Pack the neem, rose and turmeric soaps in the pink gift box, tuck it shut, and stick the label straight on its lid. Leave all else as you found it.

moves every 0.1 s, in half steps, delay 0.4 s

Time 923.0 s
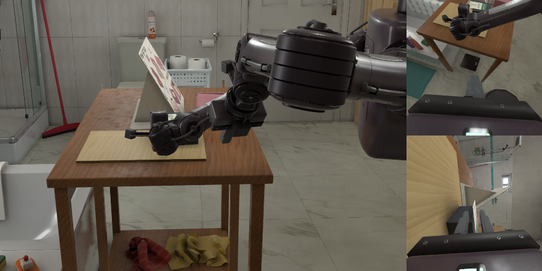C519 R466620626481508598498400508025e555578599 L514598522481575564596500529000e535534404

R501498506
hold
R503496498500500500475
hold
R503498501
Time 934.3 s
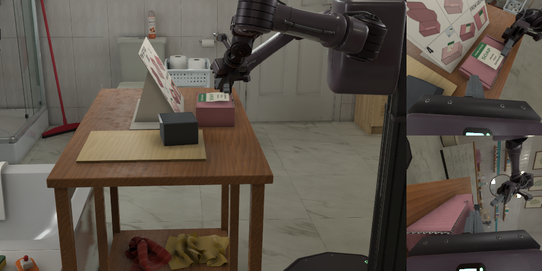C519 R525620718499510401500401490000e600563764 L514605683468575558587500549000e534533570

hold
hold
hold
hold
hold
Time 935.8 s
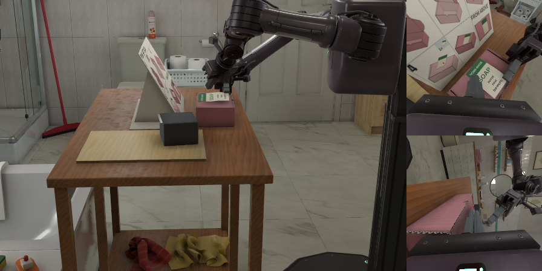C519 R525620718498511401500401489000e600562764 L507611704462574556583500556000e532537591

L502518496
hold
hold
hold
R501498497
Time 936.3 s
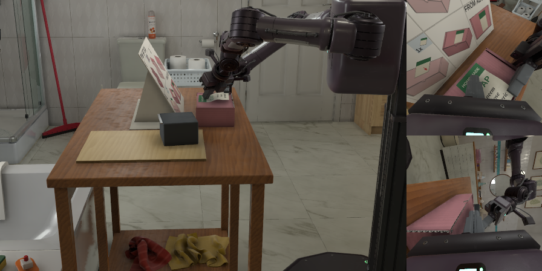C519 R525620718498511401500401489000e600562765 L505622714462574556583500556000e534545603

R503498498
R513496502
R523494508
R531492510
R531488514 L505500497
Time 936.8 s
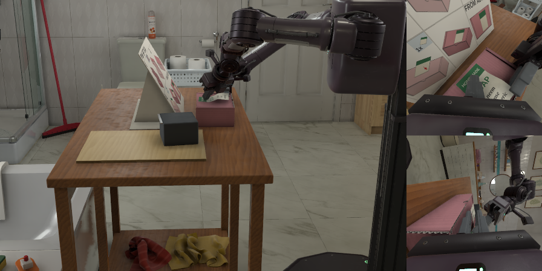C519 R525620718498510401500401490013e600562764 L505623713462574556583500556000e534546603

R519468533 L527494498
R509446552 L555486499
R505434560 L572484497e502488511
R503432561501500502540 L575492498e504490514
R503432561500500500540 L550508499
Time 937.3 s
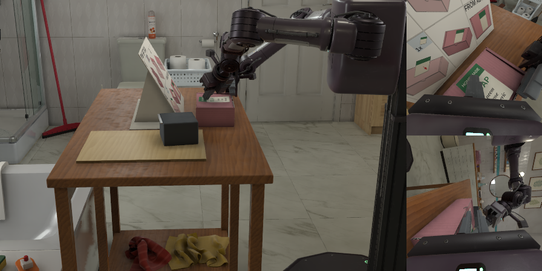C519 R531618722498510401499401490013e605559766 L505623713462574556583500556000e534546603

R501438555500498500540 L518520499
R500462532500498500540 L502516496
R500486507500500500540
R502498496500500500540
hold
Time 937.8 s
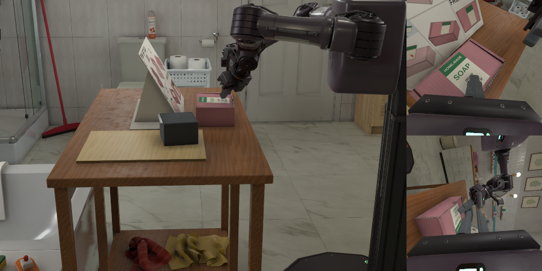C519 R532600739498511401500401489013e610554768 L521622713462574556583500556000e534544604

hold
hold
hold
hold
hold
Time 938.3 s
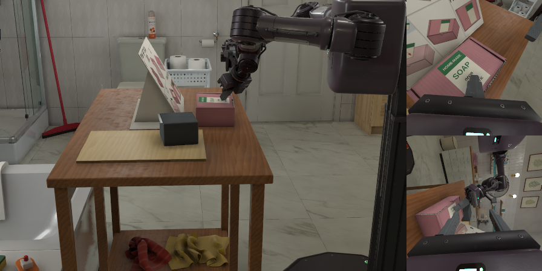C519 R531597742499511401500401489070e610554768 L521623713462574556583500556000e534545604

R503496494
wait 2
R502498499
hold
L503486489498500501540
L508456474498500501540
L515430461500500500540
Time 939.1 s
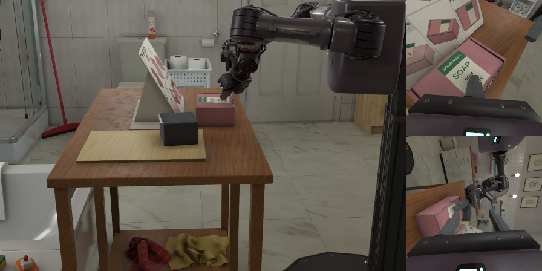C519 R532597742499511401500401489070e610554768 L521623713462574556583500556000e534545604

R504496495 L518424448500500500540
L521426444500500500540
L521428444499500498540
L515446459
L508474482500500500500
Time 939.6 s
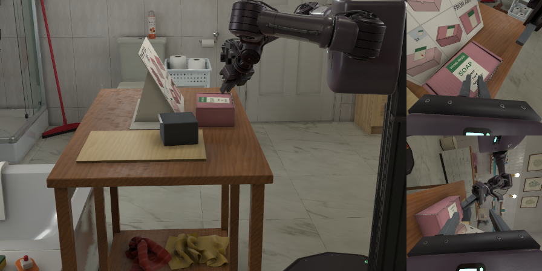C519 R531597742499511401500401489070e610554768 L523613707462574555583500556022e533540599

hold
L502500499
hold
hold
hold
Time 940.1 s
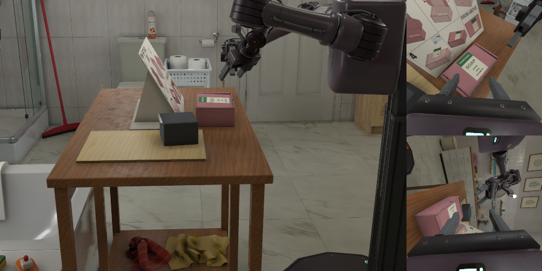C519 R532597742499511401500401489070e610554768 L526600697462574556583500556069e533532588

L504498495
hold
hold
hold
hold
hold
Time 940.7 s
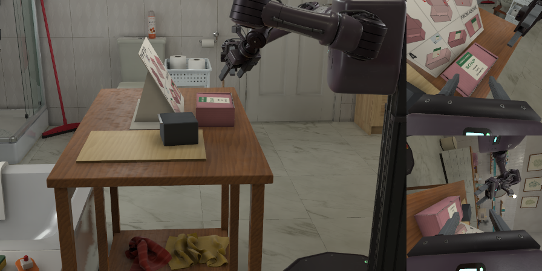C519 R532597742499511401500401489070e610554768 L526600697462574555583500556069e533532588

hold
hold
hold
hold
hold
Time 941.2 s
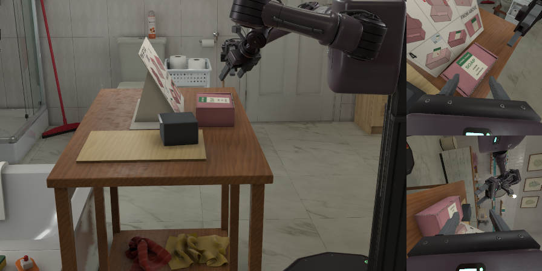C519 R532597742499511401500401489070e610554768 L526600697462574555583500556069e533532588

hold
hold
hold
hold
hold
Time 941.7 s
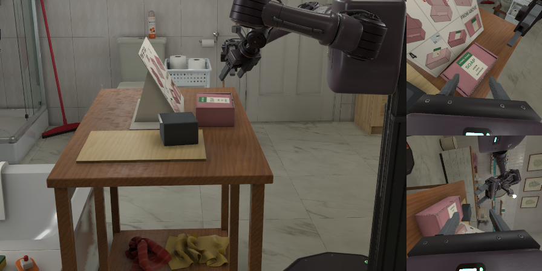C519 R532597742499511401500401489070e610554768 L526600697462574555583500556069e533532588

done
